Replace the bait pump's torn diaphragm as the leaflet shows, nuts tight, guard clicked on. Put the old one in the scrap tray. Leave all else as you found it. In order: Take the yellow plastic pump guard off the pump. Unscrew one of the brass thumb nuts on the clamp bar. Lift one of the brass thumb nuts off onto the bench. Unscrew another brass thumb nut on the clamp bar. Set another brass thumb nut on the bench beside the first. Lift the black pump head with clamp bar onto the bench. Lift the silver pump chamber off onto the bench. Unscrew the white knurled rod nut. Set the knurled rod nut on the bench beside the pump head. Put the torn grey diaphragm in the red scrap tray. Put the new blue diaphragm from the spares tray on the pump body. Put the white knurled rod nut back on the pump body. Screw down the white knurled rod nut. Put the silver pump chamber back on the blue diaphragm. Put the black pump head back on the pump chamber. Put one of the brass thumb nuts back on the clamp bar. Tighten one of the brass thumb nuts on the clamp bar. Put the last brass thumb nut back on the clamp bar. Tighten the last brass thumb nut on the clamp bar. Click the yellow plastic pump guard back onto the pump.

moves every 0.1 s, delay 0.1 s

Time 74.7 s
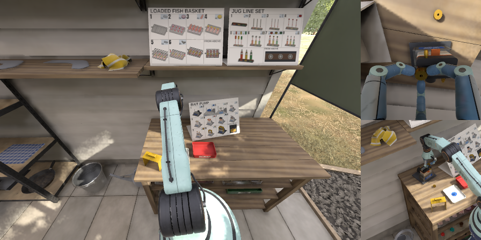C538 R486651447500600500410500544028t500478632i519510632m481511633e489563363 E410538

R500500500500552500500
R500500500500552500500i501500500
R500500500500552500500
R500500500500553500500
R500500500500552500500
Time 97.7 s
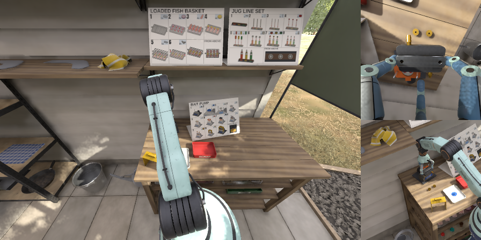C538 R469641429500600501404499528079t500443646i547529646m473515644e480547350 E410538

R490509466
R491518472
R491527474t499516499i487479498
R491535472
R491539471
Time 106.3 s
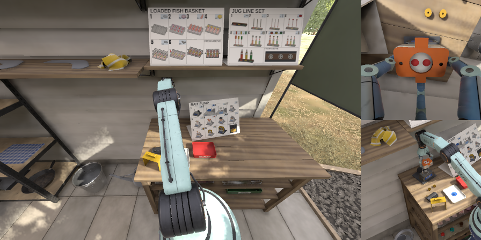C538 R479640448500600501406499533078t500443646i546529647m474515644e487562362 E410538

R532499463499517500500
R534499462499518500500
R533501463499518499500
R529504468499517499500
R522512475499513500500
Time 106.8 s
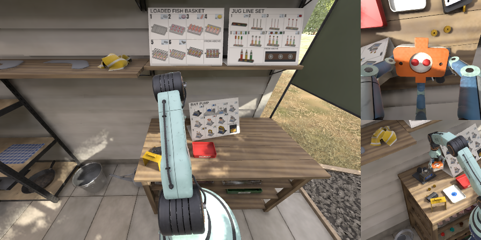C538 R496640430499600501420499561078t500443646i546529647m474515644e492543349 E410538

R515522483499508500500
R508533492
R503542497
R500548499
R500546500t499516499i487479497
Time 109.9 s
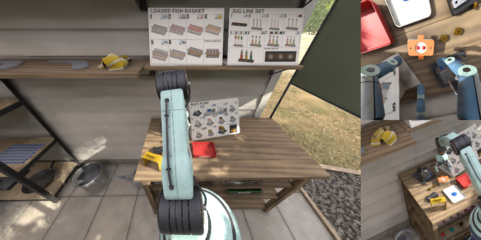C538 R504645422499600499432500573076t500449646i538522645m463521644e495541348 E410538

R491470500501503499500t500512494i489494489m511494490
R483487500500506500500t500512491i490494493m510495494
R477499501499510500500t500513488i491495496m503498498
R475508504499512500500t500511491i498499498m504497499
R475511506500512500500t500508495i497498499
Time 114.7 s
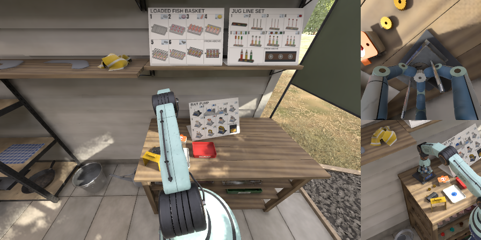C538 R478665445500600500460500591017t500482632i513508631m486508632e484569365 E410538

Rt500497500i502501500m498501500
Rt500495499i504502499m496502499
Rt500494500i506504500m494503500
Rt500496500i506504500m495503500
Rt500499501i504502501m497502501
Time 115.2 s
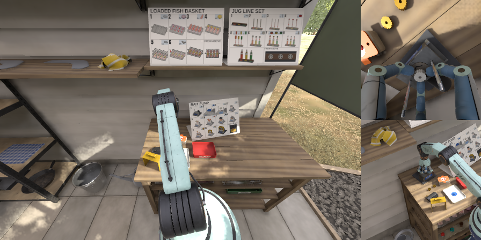C538 R478665445500600500459500591029t500476632i518511632m481511632e484569365 E410538

hold
hold
R500499500500508500500
R499499500500515500500
R493499501500515500500
R488499504500511500500
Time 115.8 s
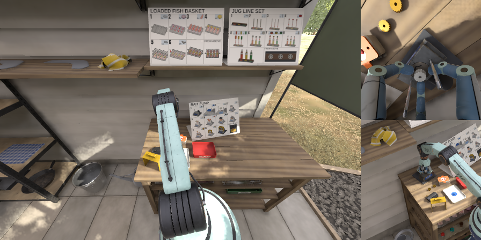C538 R477665445499600500470500595032t500476633i521512632m479512633e484568365 E410538

R493500506
R501500508500502500500
R510500507
R515500506
R516501508t500504498
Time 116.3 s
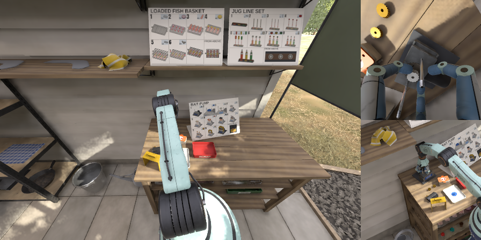C538 R476664448500600500480500598035t500472634i521512632m479512633e484572367 E410538

R513501508t500506497
R506501499t500507497
R499500490t500506498
R486499488
R477500493t500501500
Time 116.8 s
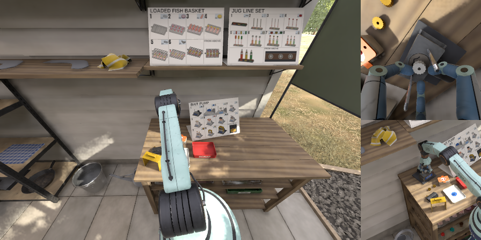C538 R481665448499600500480500598031t500477632i521512632m479512633e486571366 E410538

R480501503t500499500
R489500510
R501500506t500498501
R509500501
R515500501
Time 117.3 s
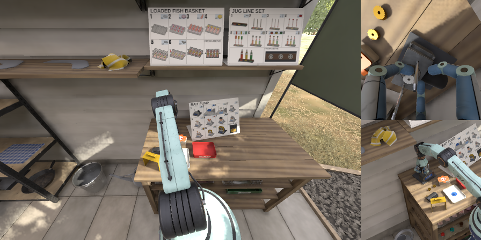C538 R473665448500600500480500598032t500476632i521512632m479512633e483573366 E410538

R519500504
R518501507
R513501508t500506498
R506501499t500506498
R499500490t500505498
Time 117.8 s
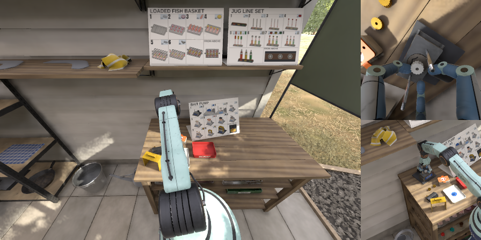C538 R480664450499600500480500598034t500473634i521512632m479512633e486573367 E410538

R486499488
R477500493t500499500
R480501502
R489500509
R501500507
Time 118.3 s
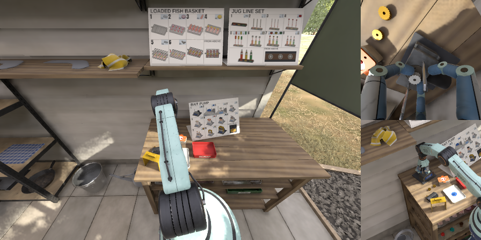C538 R474664447500600500480500598032t500477632i521512632m479512633e483570366 E410538

R509500502
R514500501
R519500503
R519500507
R513501508t500506498
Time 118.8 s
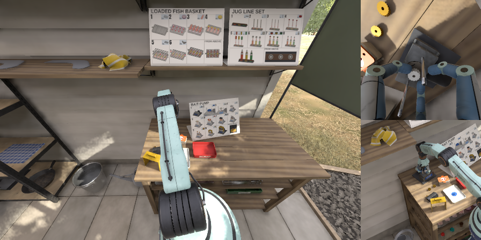C538 R478664448500600500480500598035t500471634i521512632m479512633e485572367 E410538

R506501500t500506498
R499500490t500505498
R487499488
R476500492t500501500
R479501502t500499500
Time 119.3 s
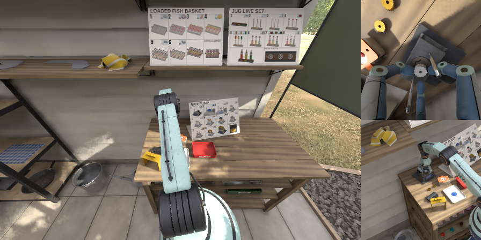C538 R479664447499600500480500598031t500477632i521512632m479512633e485569366 E410538

R489500510t500499501
R502500507t500498501
R510500501
R515500501
R518500504
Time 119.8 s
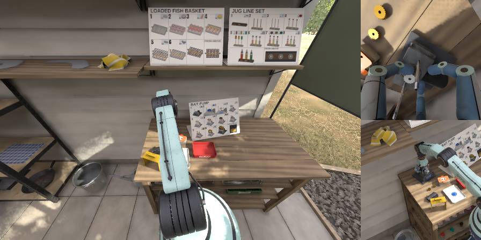C538 R474664448499600500480500598033t500475633i521512632m479512633e484572366 E410538

R518501507
R514501508t500506498
R506501499t500507497
R499500490
R487499488t500503498
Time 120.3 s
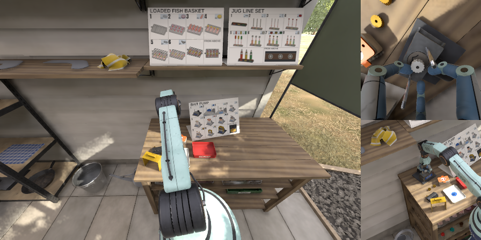C538 R481665449499600500480500598032t500476633i521512632m479512633e487572367 E410538

R477500493t500501499
R479501502t500499500
R489500510
R501500507t500498501
R509500501
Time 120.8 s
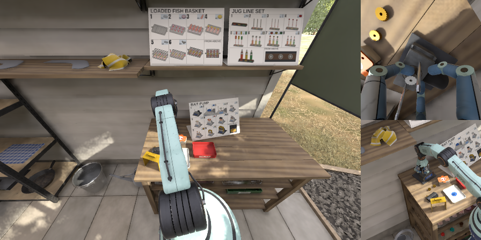C538 R473665448500600500480500598032t500477632i521512632m479512633e483572366 E410538

R515500501
R519500504
R519501507t500503500
R514501508t500506499
R506501500t500507498
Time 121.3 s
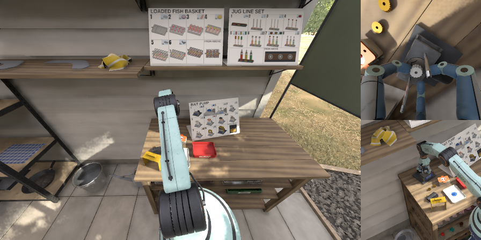C538 R479664449500600500480500598035t500471634i521512632m479512633e486573367 E410538

R499500490
R486500488
R476500492
R479500502t500500499
R490500510t500499500
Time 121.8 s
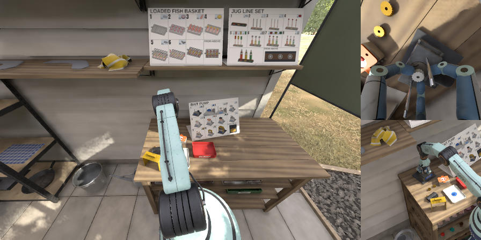C538 R475665446499600500480500598031t500477632i521512632m479512633e483569365 E410538

R502501507
R509500501
R515500501t500499500
R519500503
R519501507
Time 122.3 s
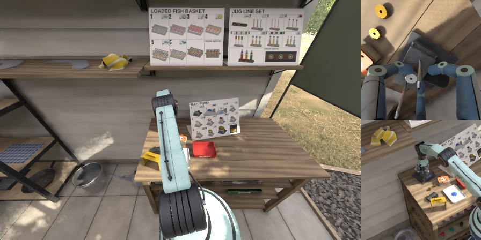C538 R475664448500600500480500598034t500473633i521512632m479512633e484572367 E410538

R514501508t500505499
R507501500t500506499
R500500490t500505499
R493499487t500502499
R489499490t500499500
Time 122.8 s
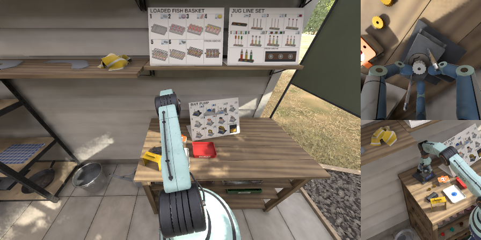C538 R481665448499600500480500598032t500477633i521512632m479512633e487571366 E410538

R492500495
hold
hold
hold
R493501501
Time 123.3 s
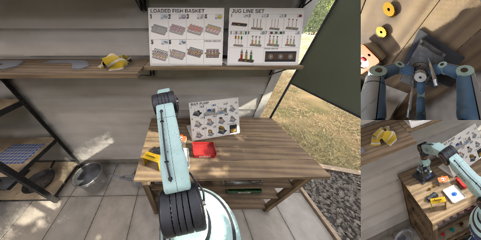C538 R478664445499600500480500598032t500476632i521512632m479512633e484568365 E410538

R487500502
R487500507
R492500511
R502501507
R509500501
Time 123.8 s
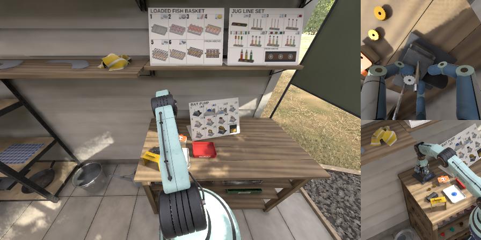C538 R473665448500600500480500598032t500476633i521512632m479512633e483572366 E410538

R514500501
R518500504
R518500507
R513501508t500506498
R507501499t500507497
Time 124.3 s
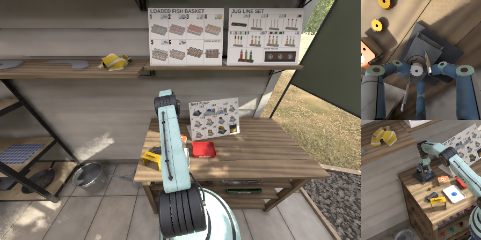C538 R480664449499600500480500598035t500472634i521512632m479512633e486573367 E410538

R499500490t500506498
R486499488t500503499
R477500493t500499500
R480501502t500498500
R489500510t500498501
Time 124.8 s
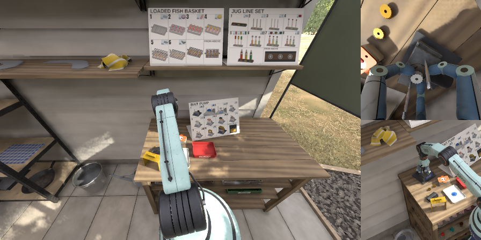C538 R474665446499600500480500598031t500477632i521512632m479512633e484569365 E410538

R501500507
R509500501
R514500500
R518500504
R518500508t500503499
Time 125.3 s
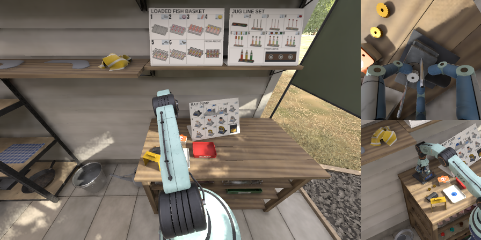C538 R477664448500600500480500598035t500472634i521512632m479512633e484572367 E410538

R514501508t500506498
R506501499t500507497
R498500490t500505498
R486500488
R477500492
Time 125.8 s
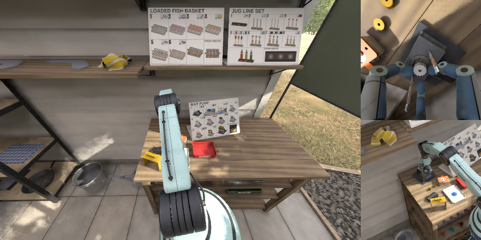C538 R480664447499600500480500598031t500478632i521512632m479512633e486571366 E410538

R480500502
R489500510
R501501507t500498500
R509500501t500498501
R515500501t500498501
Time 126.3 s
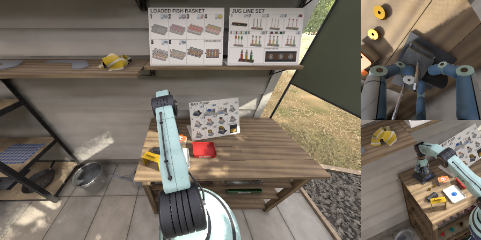C538 R473665448499600500480500598032t500477632i521512632m479512633e483573366 E410538

R519500503
R519501507
R514501508t500505498
R507501500t500506498
R499500490t500505498
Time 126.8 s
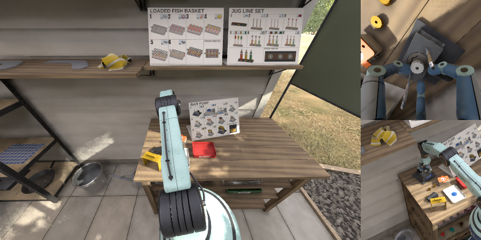C538 R481665450499600500480500598033t500474633i521512632m479512633e486573367 E410538

R486499489
R477499494t500499500
R485501502
R498501507
R510501507500500500500
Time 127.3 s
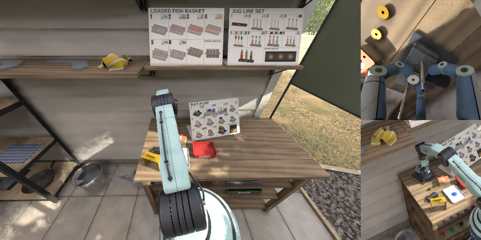C538 R475665447500600500480500598033t500475632i521512632m479512633e484570366 E410538

R515500506
R516500507t500504499
R514501508t500507498
R507501500t500507498
R499500490t500505499
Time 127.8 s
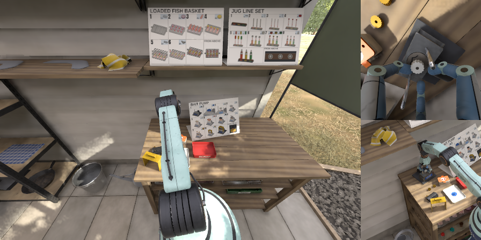C538 R481665450500600500480500598033t500476633i521512632m479512633e486573367 E410538

R486499489
R477499494
R485501502t500500499
R498500507t500500499
R510500507
